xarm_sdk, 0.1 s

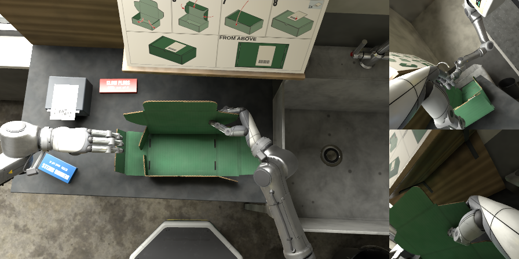R 610 -86 126, 15 94 -30, 99 -16 1, 0, tips 17 41 133, 25 54 135, 4 54 134, -11 54 131. L 516 219 135, 1 -62 -79, -1 79 -62, 80, tips 11 -3 134, 25 -99 135, 6 -99 136, -11 -100 131. Base. Camera 381 -25 1079, 20 0 -98, 1 -100 1
right.set_servo_cartesian([610.1, -86.1, 126.5, 178.1, -72.8, 82.6])
right.set_gripper_position(0)
right.move_thumb(17.0, 40.9, 133.2)
right.move_index(24.7, 53.6, 135.2)
right.move_middle(4.2, 53.6, 134.2)
right.move_ring(-11.3, 53.9, 130.8)
left.set_servo_cartesian([516.4, 219.1, 135.3, -142.0, 0.0, -179.0])
left.set_gripper_position(657)
left.move_thumb(10.8, -2.7, 133.6)
left.move_index(24.7, -99.2, 135.3)
left.move_middle(6.3, -98.9, 135.5)
left.move_ring(-11.1, -99.6, 131.0)
base.move(0.0, 0.0, 0.0)

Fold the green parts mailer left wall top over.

right.set_servo_cartesian([609.3, -85.1, 123.4, 178.7, -72.8, 82.2])
right.move_thumb(14.0, 76.9, 114.2)
right.move_index(17.8, 26.8, 119.2)
right.move_middle(5.2, 43.8, 128.6)
right.move_ring(-11.0, 50.6, 128.8)
left.set_servo_cartesian([516.5, 207.0, 116.2, -142.0, 0.0, -179.0])
left.set_gripper_position(654)
left.move_thumb(11.4, -3.4, 133.6)
left.move_index(24.5, -98.7, 135.5)
left.move_middle(6.3, -98.4, 135.6)
left.move_ring(-11.1, -99.2, 131.1)
base.move(-0.1, 0.0, 0.0)
